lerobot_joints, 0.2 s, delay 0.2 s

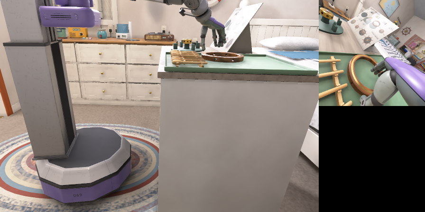R joints 36 81 169 44 -65 -77, 683 -305 930, 12 7 -99, 88 44 14, 70, tips 15 5 122, 21 90 123, 4 90 123, -12 91 120, -28 91 104. Torso joints 712. Base. Camera 332 -1190 1020, 13 91 -39, 99 -13 2
{"j1.pos": 36.5, "j2.pos": 81.3, "j3.pos": 168.7, "j4.pos": 44.3, "j5.pos": -65.1, "j6.pos": -76.7, "grip.pos": 75, "thumb_x.pos": 15.3, "thumb_y.pos": 5.4, "thumb_z.pos": 121.7, "index_x.pos": 21.3, "index_y.pos": 90.2, "index_z.pos": 122.6, "middle_x.pos": 4.3, "middle_y.pos": 90.3, "middle_z.pos": 123.2, "ring_x.pos": -12.4, "ring_y.pos": 90.6, "ring_z.pos": 119.8, "little_x.pos": -27.7, "little_y.pos": 90.5, "little_z.pos": 103.7, "t1.pos": 712.0, "forward.pos": 0.0, "left.pos": 0.0, "turn_left.pos": 0.0}

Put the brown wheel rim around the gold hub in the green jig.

{"j1.pos": 36.7, "j2.pos": 80.2, "j3.pos": 173.3, "j4.pos": 44.4, "j5.pos": -64.7, "j6.pos": -78.0, "grip.pos": 75, "thumb_x.pos": 15.3, "thumb_y.pos": 5.4, "thumb_z.pos": 121.7, "index_x.pos": 21.2, "index_y.pos": 89.7, "index_z.pos": 122.1, "middle_x.pos": 4.4, "middle_y.pos": 90.4, "middle_z.pos": 122.4, "ring_x.pos": -12.3, "ring_y.pos": 90.8, "ring_z.pos": 119.8, "little_x.pos": -27.8, "little_y.pos": 90.6, "little_z.pos": 103.4, "t1.pos": 712.0, "forward.pos": 0.2, "left.pos": 0.0, "turn_left.pos": 0.0}
